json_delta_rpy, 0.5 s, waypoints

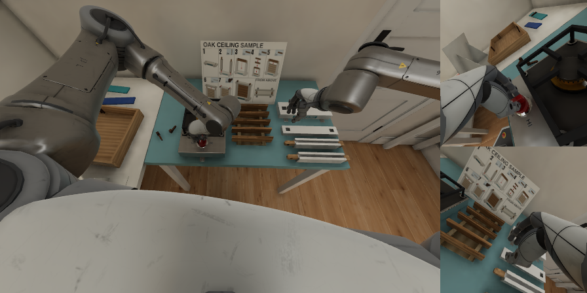R 537 -201 213, 0 0 -100, 99 14 0, 26, tips 15 29 134, 26 72 136, 7 72 135, -11 43 71. L 441 156 93, 0 0 -100, 16 -99 0, 8, tips 17 -38 134, 25 -63 135, 7 -63 135, -11 -47 60. Base. Head 10 62. Camera 119 10 663, 46 8 -88, 18 -98 0

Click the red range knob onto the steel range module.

{"right": {"position": {"x": -0.2, "y": -0.2, "z": 0.1}, "rotation": {"roll": -0.1, "pitch": 0.0, "yaw": 0.0}, "grip": 0.26, "thumb": {"thumb_x": 0.0, "thumb_y": -0.7, "thumb_z": 0.1}, "index": {"index_x": 0.5, "index_y": 0.0, "index_z": 0.1}, "middle": {"middle_x": -0.2, "middle_y": 0.8, "middle_z": -0.1}}, "left": {"position": {"x": 0.5, "y": -0.1, "z": -8.3}, "rotation": {"roll": -0.1, "pitch": -0.2, "yaw": -0.7}, "grip": 0.00, "thumb": {"thumb_x": -0.1, "thumb_y": -21.5, "thumb_z": -7.6}, "index": {"index_x": -2.0, "index_y": 13.9, "index_z": -5.1}, "middle": {"middle_x": -1.2, "middle_y": 9.8, "middle_z": -4.1}, "ring": {"ring_x": 0.0, "ring_y": -0.1, "ring_z": 0.0}}, "base": {"forward": 0.1, "left": 0.0, "turn_left": 0.0}, "head": {"pan": 0.1, "tilt": 0.0}}
